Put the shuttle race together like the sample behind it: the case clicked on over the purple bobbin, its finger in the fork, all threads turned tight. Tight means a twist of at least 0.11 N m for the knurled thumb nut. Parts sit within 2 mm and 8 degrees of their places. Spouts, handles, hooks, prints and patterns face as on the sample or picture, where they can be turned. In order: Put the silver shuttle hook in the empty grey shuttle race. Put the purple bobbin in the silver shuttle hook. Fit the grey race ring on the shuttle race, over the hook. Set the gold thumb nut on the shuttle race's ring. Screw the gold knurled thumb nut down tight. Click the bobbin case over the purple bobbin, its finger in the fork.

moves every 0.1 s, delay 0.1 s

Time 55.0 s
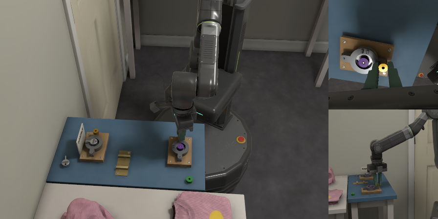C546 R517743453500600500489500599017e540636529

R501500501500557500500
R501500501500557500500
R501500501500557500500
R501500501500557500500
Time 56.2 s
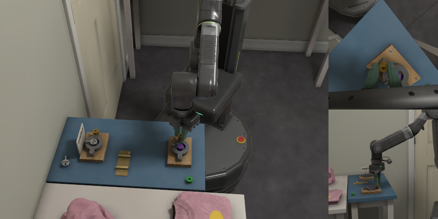C546 R516743453500600500568500427017e540636528

R501500501500556500500
R501500501500556500500
R502500501500557500500
R502500501500557500500
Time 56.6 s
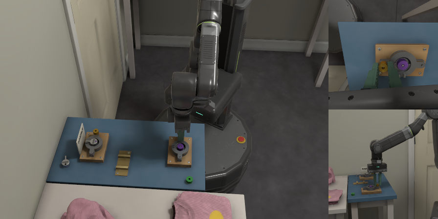C546 R516743453500600500492500400017e540636528

R502500501500557500500
R501501501500557500500
R501501501500557500500
R501501501500556500500
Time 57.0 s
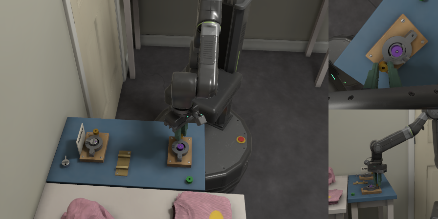C546 R516743453500600500421500439017e540636528

R501501501500542500500
R501501501500520500500
hold
hold
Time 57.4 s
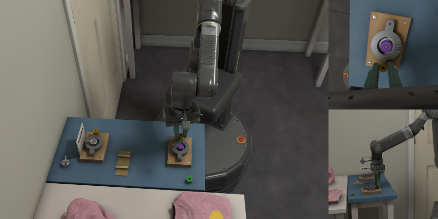C546 R517743453500600500402500483017e540636528

R501500501500503500500
R501500501500506500500
R501500501500507500500
R501500501500506500500
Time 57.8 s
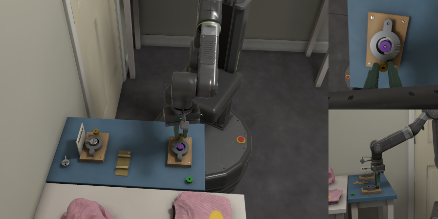C546 R517743453500600500401500488017e540636528

R501500501500504500500
hold
hold
R501500501500500500511
hold
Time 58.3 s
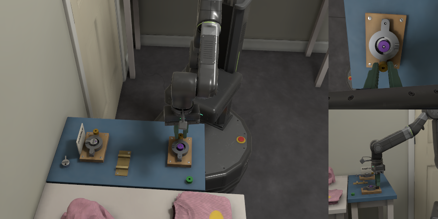C546 R517743453500600500400500492017e540636528

hold
hold
R500500500
R500500500
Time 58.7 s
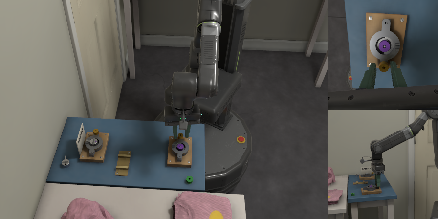C546 R517744453500600500400500492028e541636528

hold
hold
R500499501500477500500
R500499501500454500500
R500499501500445500500
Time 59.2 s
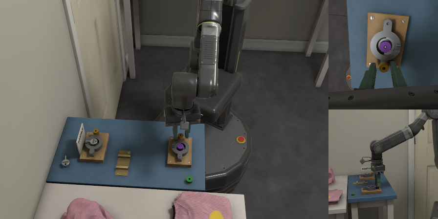C546 R517744453500600500402500480028e541636528

R500500501500445500500
R500500501500445500500
R500500501500444500500
R500499501500444500500
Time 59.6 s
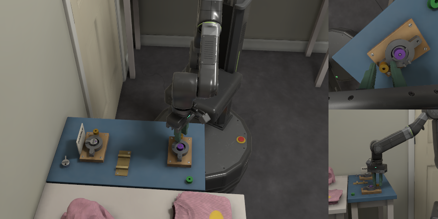C546 R517744453500600500448500415028e541636528

R500499500500444499500
R500499500500444499500
R500500501500444500500
R500500501500444500500
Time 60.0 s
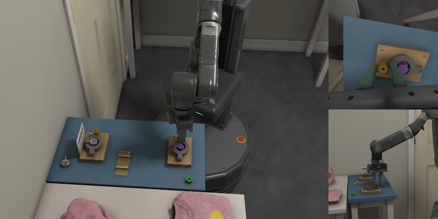C546 R517744453500600500529500404028e540636528

R500499501500444500500
R499499501500445500500
R500500501500445500500
R500500501500444500500
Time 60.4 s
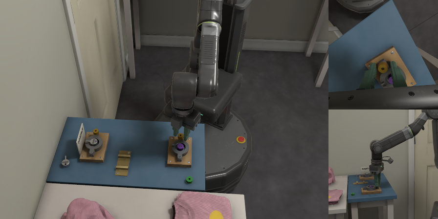C546 R517743453500600500590500456028e540636528

R500499500500444500500
R500499500500444500500
R500500501500444500500
R500500501500444500500
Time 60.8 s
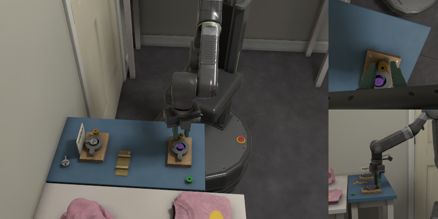C546 R517744453500600500593500537028e541636528

R500499501500445500500
R500499501500445500500
R500499501500448500500
R500500501500467500500
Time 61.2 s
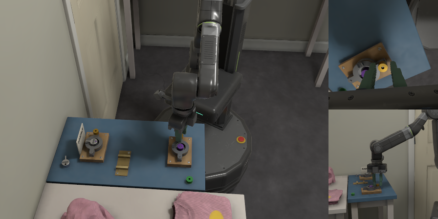C546 R517744453500600500535500594028e541636528

R500500500500488500500
hold
R500499501500500500483
hold
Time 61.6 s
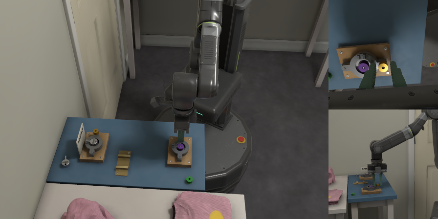C546 R517744453500600500506500600028e541636528

hold
hold
hold
hold
R500500501500504500500
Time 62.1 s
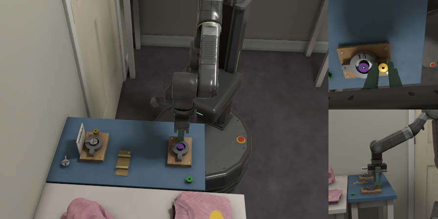C546 R517744453500600500506500600017e541636528

R500500501500523500490
R500500501500543500500
R500500501500553500500
R500500502500555500500
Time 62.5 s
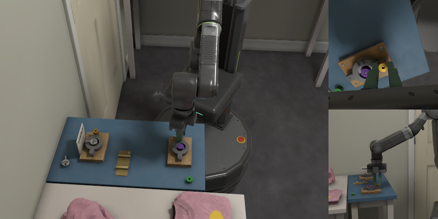C546 R517744453500600500547500588017e541636528

R500500502500555500500
R500500502500555500500
R500500502500555500500
R501500502500555500500
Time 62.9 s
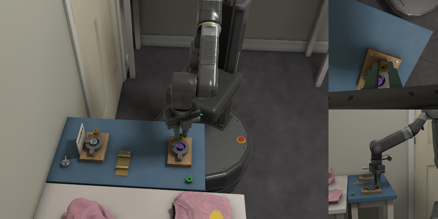C546 R517744453500600500597500525017e540636528

R501500502500555500500
R501499502500552500500
R501499502500533500500
hold
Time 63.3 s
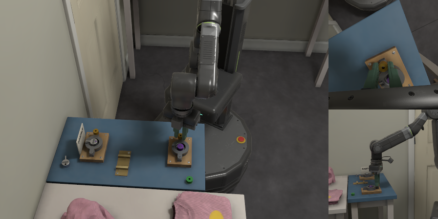C546 R516744453500600500587500451017e540636528

hold
R501499502500500500500
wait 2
R502499502500502500500
R502499502500505500500
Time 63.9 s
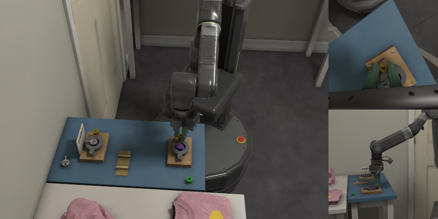C546 R516744453500600500585500447017e540636528

R502499502500506500500
R502499502500506500500
hold
hold
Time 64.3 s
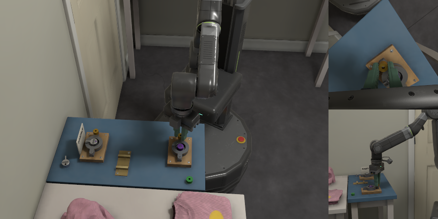C546 R516744453500600500579500439017e540636528

R500499501500500500500
hold
hold
hold
R501499501500500500510
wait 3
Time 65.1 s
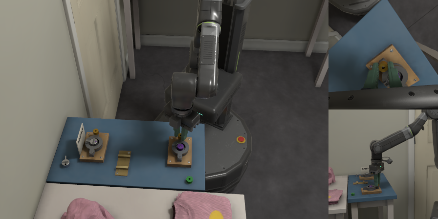C546 R516744453500600500579500439018e540636528

hold
hold
R500500501500478500500
R501500502500458500500
R501499502500450500500
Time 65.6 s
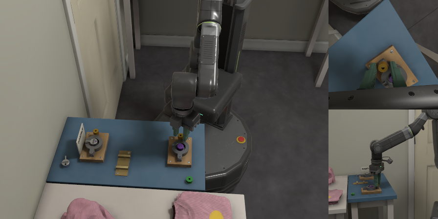C546 R517744453500600500586500449027e540636528

R501499501500450500500
R500499500500450500500
R500500500500450500500
R500500501500450500500
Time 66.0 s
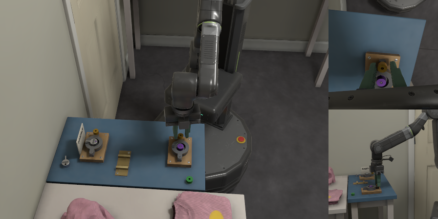C546 R517743453500600500598500521027e541636528

R500500501500450500500
R500499501500450500500
R500499501500450500500
R500499501500450500500
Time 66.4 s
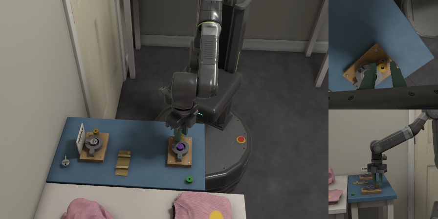C546 R517744453500600500558500582027e541636528

R500500501500450500500
R500500500500450500500
R500499500500454500500
R500499501500471500500
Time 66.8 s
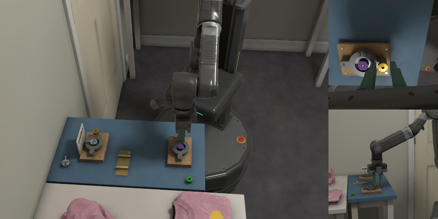C546 R517744453500600500487500599027e541636528

hold
hold
R500500501500500500473
hold
hold
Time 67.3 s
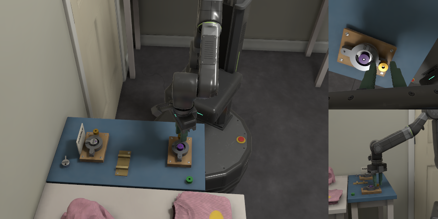C546 R517744453500600501462499592027e541636528

R500499500
hold
hold
R500499500499504500500
R500499500499523500500
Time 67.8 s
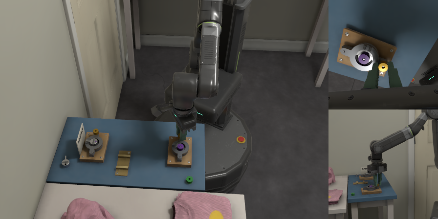C546 R517744453500600501462499592017e541636528

R500499500500544500500
R500499501500554500500
R500499501500555500500
R500499501500556500500
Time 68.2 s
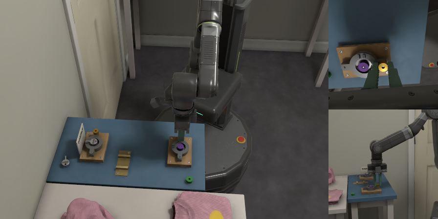C546 R517744453500600500515500599017e540636528

R500499502500556501500
R500499502500556501500
R500499502500556501500
R500499503500556500500
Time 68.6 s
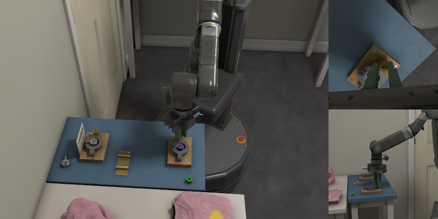C546 R517744453500600500583500556017e540636528

R501499503501556500500
R501499503501557500500
R501499503501553500500
R502499503501535500500
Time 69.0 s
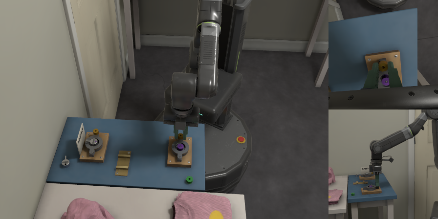C546 R516744453500600499597500477017e540636528

hold
hold
hold
R501499501500504500500
